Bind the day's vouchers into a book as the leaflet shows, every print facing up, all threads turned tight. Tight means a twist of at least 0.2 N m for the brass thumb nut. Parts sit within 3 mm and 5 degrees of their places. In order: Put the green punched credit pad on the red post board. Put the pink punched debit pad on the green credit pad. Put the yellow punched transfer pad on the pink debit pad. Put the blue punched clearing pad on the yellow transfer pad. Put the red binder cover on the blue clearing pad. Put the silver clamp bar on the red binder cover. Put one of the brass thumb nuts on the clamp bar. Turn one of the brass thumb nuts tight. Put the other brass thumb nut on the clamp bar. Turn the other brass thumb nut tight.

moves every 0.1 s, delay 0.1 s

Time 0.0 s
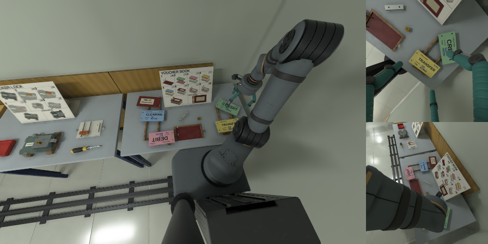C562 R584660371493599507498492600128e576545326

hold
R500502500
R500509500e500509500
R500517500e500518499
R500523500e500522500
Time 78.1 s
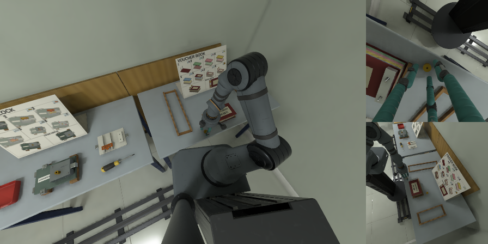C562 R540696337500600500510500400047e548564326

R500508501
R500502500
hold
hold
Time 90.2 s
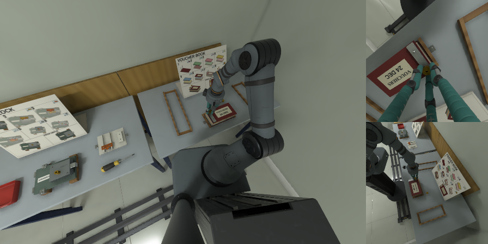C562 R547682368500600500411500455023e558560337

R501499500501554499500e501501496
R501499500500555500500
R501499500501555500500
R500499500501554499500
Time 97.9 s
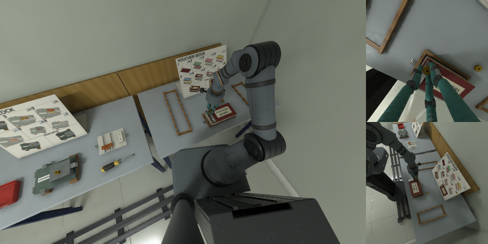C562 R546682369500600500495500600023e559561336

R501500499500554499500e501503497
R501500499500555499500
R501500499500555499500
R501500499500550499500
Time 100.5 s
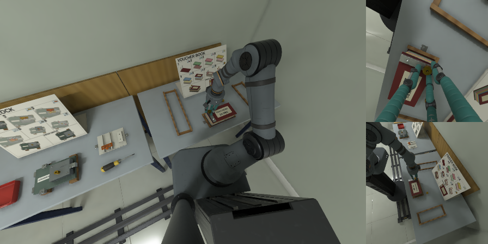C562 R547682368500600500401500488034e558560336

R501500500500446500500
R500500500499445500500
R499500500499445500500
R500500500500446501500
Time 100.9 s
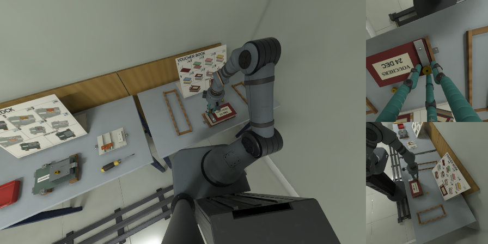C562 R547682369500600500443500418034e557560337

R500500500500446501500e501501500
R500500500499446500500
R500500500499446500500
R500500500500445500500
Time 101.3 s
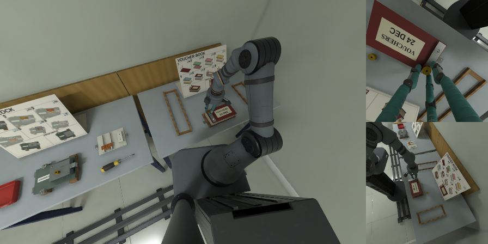C562 R546682369500600500522500403034e557559337

R500500500500445500500
R500500500500446500500e500501498
R500500500500446501500
R501500500499450501483
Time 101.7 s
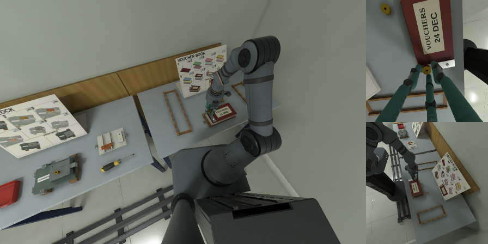C562 R546682369500600500588500452034e557559337

R500500500500469500500
R500501500500494500500
R500500500500523500500
R500500500500545499500
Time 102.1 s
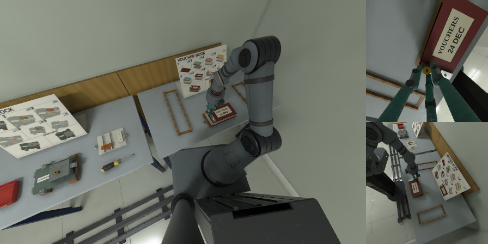C562 R547682368500600500600500496025e558559337

R500500499500553499500
R500500499500554500500e502501498
R500500499500555500504
R500500499500555499500
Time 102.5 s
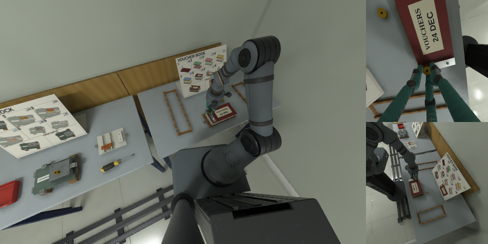C562 R547682368500600500570500429023e558559337

R500500500500554499500
R500499500500554499500
R500499500501554500500e502502496
R500500500501554499500
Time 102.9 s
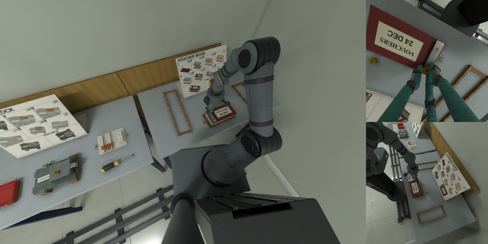C562 R547682369500600500494500400023e557560338

R500499500500554499500
R500499500500554500500
R499499500501555500500
R499500500501555500500
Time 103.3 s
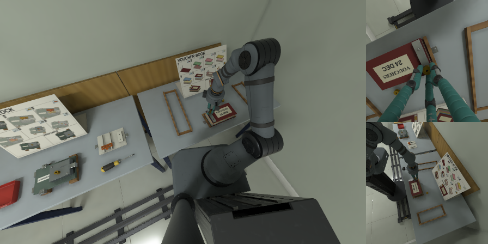C562 R547682368500600500422500437023e558560337

R499499500501554499500e500503497
R499499500500554499500
R500500500501554500500
R500500500501554500500
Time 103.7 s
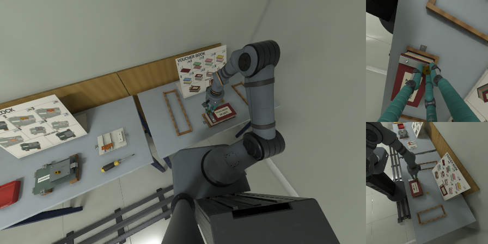C562 R546683369501600500401501516023e558561336

R500499500501555500500
R500499500501555499500
R500499500500554499500
R500500500500554499500
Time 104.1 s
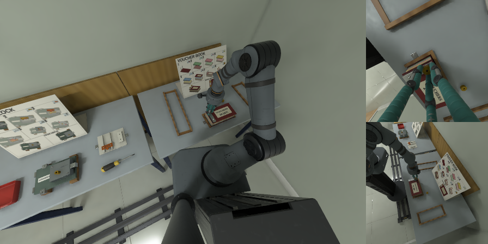C562 R546683368500600500446500584023e558561336

R500500500501554499500e500502497
R500499500501554499500
R501499500500554499500
R501500500500555499500
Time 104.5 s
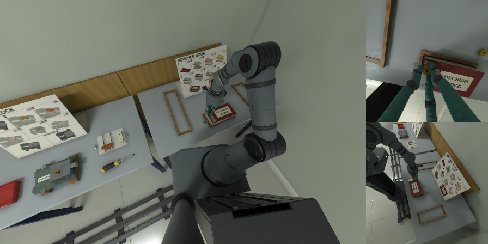C562 R546683368500600500526500597023e558562335

R501500500500555499500
R501499500500550499500e501502497
R501499500500531499500
hold
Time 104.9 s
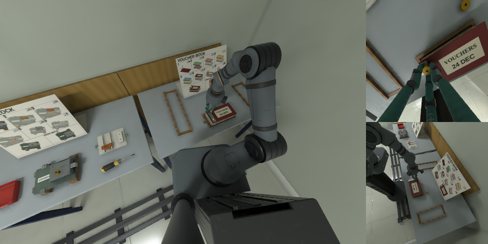C562 R547682368500600500588500548023e559562334

hold
hold
R500499500500477500510
R500499500500454500500
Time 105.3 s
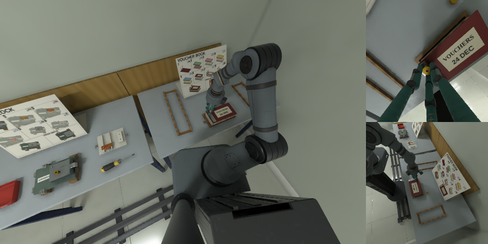C562 R547682368500600500592500539023e559562334

R501500500500446500500
R500501500500445500500
R500500500499445500500
R500500499499446500500e500501500
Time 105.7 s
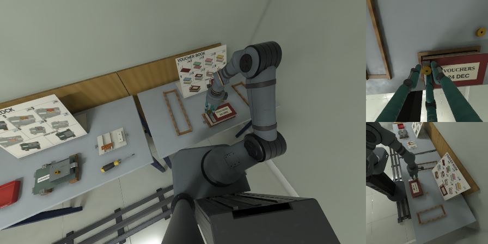C562 R546682369500600501539500592034e559561335

R500500499500446500500
R500500499500446500500
R500500501500446501500
R500500501499446501500
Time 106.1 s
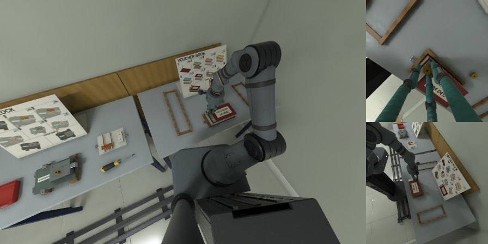C562 R547682369500600500458500591034e558561336

R500500500499446500500
R500500500500445500500
R499500500500445500500
R500500500499446500500e500500499
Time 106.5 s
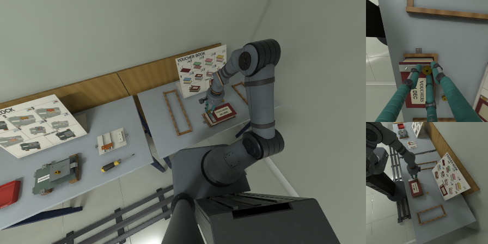C562 R547682369500600500404500529034e558560336

R500500500499446500500
R500500500499446501500
R500500500499446501500
R500500500500446501500
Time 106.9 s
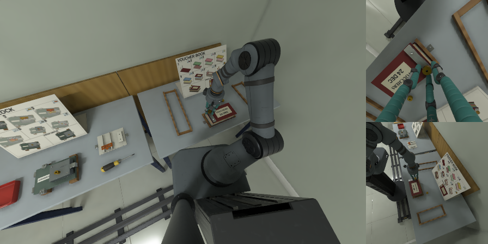C562 R547682369500600500414500448034e558560337

R500500500500446500500
R501500500500445500500
R500500500500445500500e500501499
R500500500499446500500
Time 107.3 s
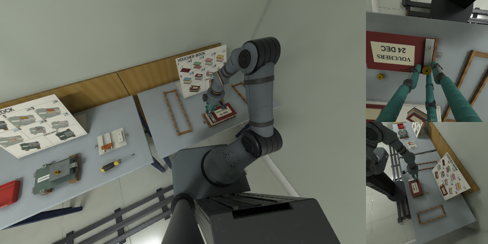C562 R547682369500600500481500402034e558559337

R500500500499446500500
R500500500500446500500
R500500500500446500500
R500500500499445500500
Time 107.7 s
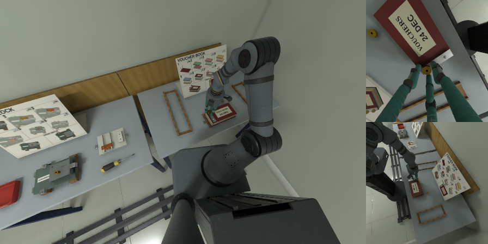C562 R547682368500600500560500420034e557559337

R500500500499445501500e502501499
R500500500500450501483
R500500499500470500500
R499500500500494500481
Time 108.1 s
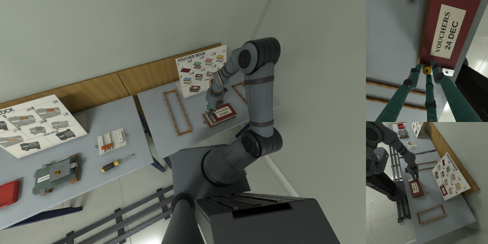C562 R547682368500600500599500489032e558560337

R500500501500521500500
R500500500500543500500
R500500500501551499500
R500500500500552499500
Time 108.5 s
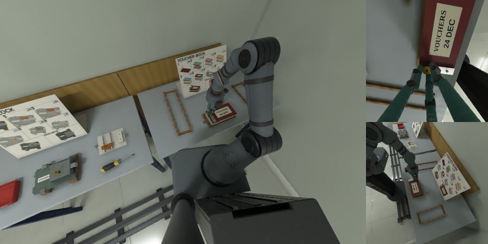C562 R547682368500600500594500465024e558560338

R500500500500552500500
R500500500500552500500e502501497
R500500500500552500500
R500500500500552499500
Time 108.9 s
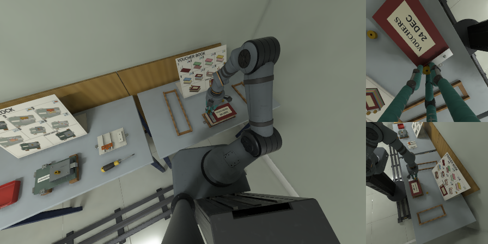C562 R547682368500600500540500408023e558560337

R500500500500553499500
R500500500501553499500
R500500500501552499500
R500500500500552500500e502502498
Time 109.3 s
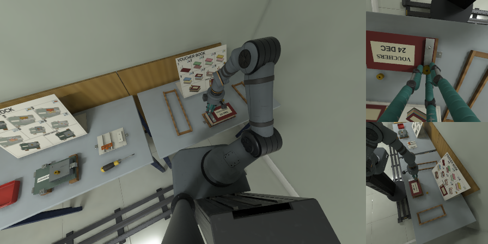C562 R547682369500600500461500408023e558559337

R500500500500552500500
R500500500500552500500
R500500500500553499500
R500500499500553499500
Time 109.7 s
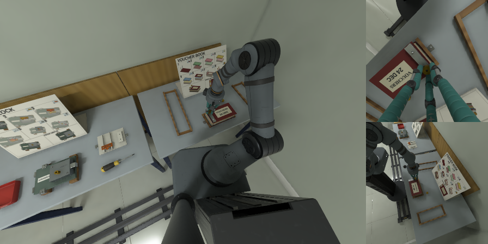C562 R547682369500600500407500462023e558560337

R500500499501553499500e500502497
R500500499501553499500
R500500499500553500500
R500500500500553500500
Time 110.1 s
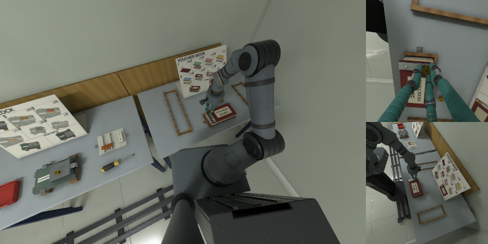C562 R547683369500600500409500540023e558561336

R500500500500553500500
R500500500500553499500e501503497
R499500500500554499500
R500500499501554500500
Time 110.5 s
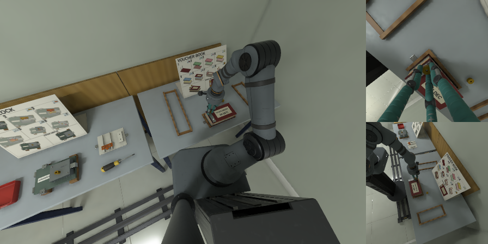C562 R547683369500600500465500594023e558561336

R500500500501554500500
R500500500500554499500
R500500500500554499500
R500500501500551500500
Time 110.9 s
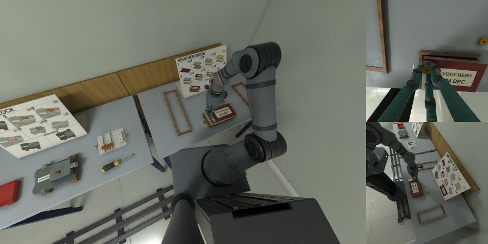C562 R547683368500600500542500591023e558562335

R501500501500532500500
R501500501500514500500
hold
hold
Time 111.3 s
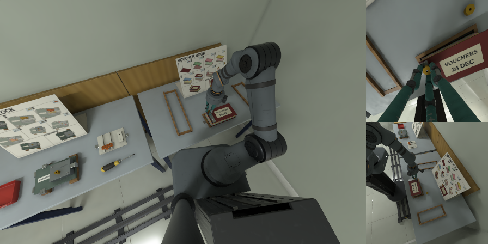C562 R546683369500600500579500561023e559562335

R501500500500514499500
R501500500500525499500
R501500499500520500500
hold
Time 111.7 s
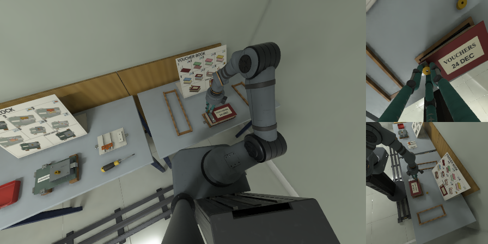C562 R547683369500600500589500546024e559562335

hold
R500500500500501500523
hold
hold
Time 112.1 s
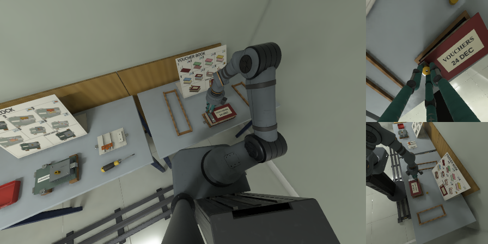C562 R547683368500600500592500539024e559562335

hold
hold
hold
hold
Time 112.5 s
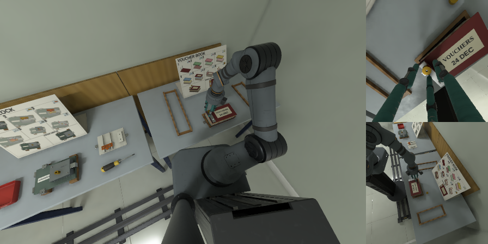C562 R547683368500600500592500539046e559562335

hold
hold
hold
R500501500
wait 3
R500485500
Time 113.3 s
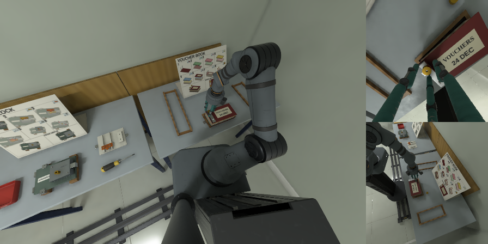C562 R547683369500600500592500539046e559562335

R501471501501497500500e506485483
R506469507505485500500
R512474513509472501500
R515483518511463500500
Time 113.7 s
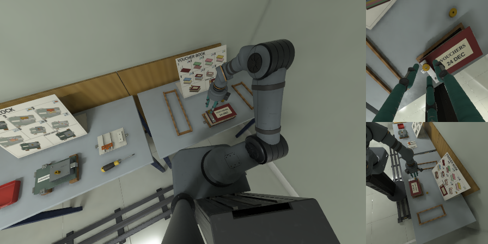C562 R548672371499600506584498553046e561557329

R517491521513459497500
R517494521515458494500
R516495521515459492500
R517497520513459490500
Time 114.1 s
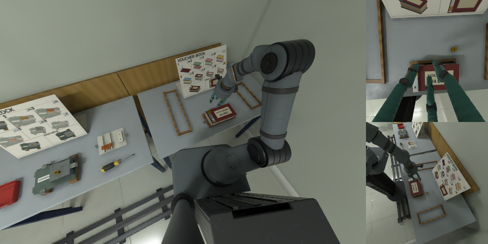C562 R555667380495597525537478590046e568553323

R518498520510459487500
R518501520507460485500
R517504520505461484500
R517507519501460484500e507512514
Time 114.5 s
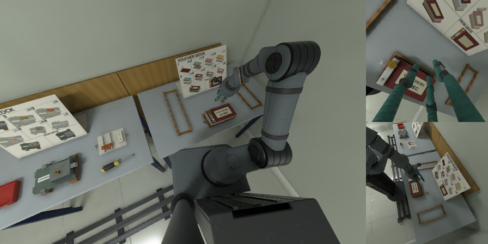C562 R563667389496593536473465590046e572554323

R518510518497460484500
R519514518493460485500
R518516518490459486500
R517517518488458488500
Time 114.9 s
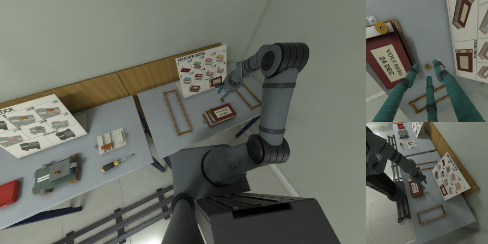C562 R571672397498596527420482557046e575560332

R517518517487458490500
R516518516487460493500
R515518515488463496500
R511518511492473498500
